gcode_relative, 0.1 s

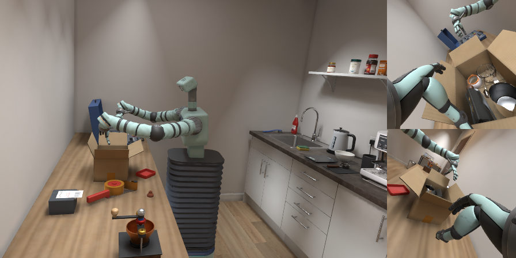R 551 -179 252, -10 36 -93, 34 89 30, 53, tips 13 5 105, 17 71 106, 4 69 105. L 582 248 256, -7 -23 -97, -44 88 -17, 81, tips 12 31 89, 18 -111 89, 3 -111 91. Base. Camera 327 1935 733, -16 -96 -21, -99 14 9

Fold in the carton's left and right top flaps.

T1 G91 G1 X2.7 Y10.2 Z-1.3 A2.4 B-1.7 C2.9 S45.1
T1 M100 (thumb) 0.0 1.2 0.0
T1 M100 (index) 0.0 -1.2 0.0
T1 M100 (middle) 0.0 -1.5 0.0
T2 G91 G1 X2.7 Y8.0 Z8.5 A-2.7 B-1.6 C-2.2 S80.6
